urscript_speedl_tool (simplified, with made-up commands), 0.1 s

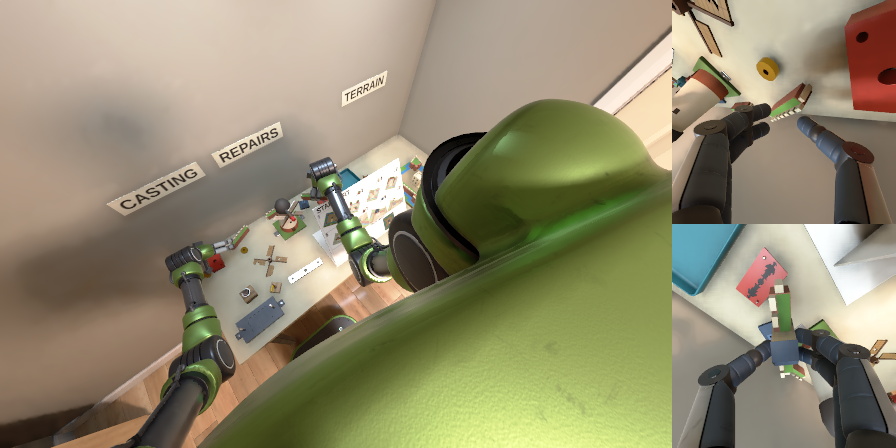R -91 785 593, -21 98 0, 3 0 -100, 19, tips 0 -18 144, 12 18 146, -12 18 146. L -457 858 384, 37 70 61, -90 43 5, 29, tips 0 23 145, 12 -22 147, -12 -23 146. Base. Camera 1745, 0 87 49, 100 0 0

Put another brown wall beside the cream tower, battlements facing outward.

right: speedl(in_tool([0.000, 0.000, 0.000, 0.00, 0.00, 0.00]), a=5)
right: rq_move(247)
right: set_thumb([0.000, 0.000, 0.000])
right: set_index([0.000, 0.000, 0.000])
right: set_middle([0.000, 0.000, 0.000])
left: speedl(in_tool([-0.038, -0.009, 0.014, -0.36, 0.88, 0.92]), a=5)
left: rq_move(197)
left: set_thumb([0.000, 0.000, 0.000])
left: set_index([0.000, 0.000, 0.000])
left: set_middle([0.000, 0.000, 0.000])
set_base([0.000, 0.000, 0.00])
